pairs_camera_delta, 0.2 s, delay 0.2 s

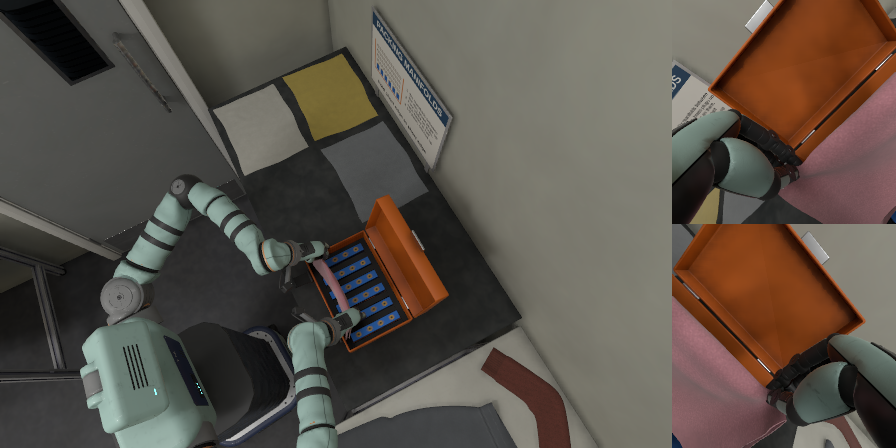R 43 249 1085, 17 28 95, 88 -48 -1, 0, tips 14 39 102, 19 47 105, 4 44 103. L -44 91 1147, 17 28 94, -87 49 2, 0, tips 13 -41 102, 20 -47 106, 4 -45 105. Base. Camera 1319, -7 -33 -94

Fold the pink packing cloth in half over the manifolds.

R: position x=-2 y=+8 z=+20 rotation rx=-0.8 ry=-1.7 rz=+0.7 thumb thumb_x=+2 thumb_y=+20 thumb_z=-12 index index_x=-3 index_y=-19 index_z=-9 middle middle_x=+0 middle_y=-6 middle_z=-3 | L: position x=-2 y=+9 z=+20 rotation rx=-0.8 ry=-1.7 rz=+0.7 thumb thumb_x=+3 thumb_y=-20 thumb_z=-12 index index_x=-4 index_y=+20 index_z=-9 middle middle_x=+0 middle_y=+7 middle_z=-4
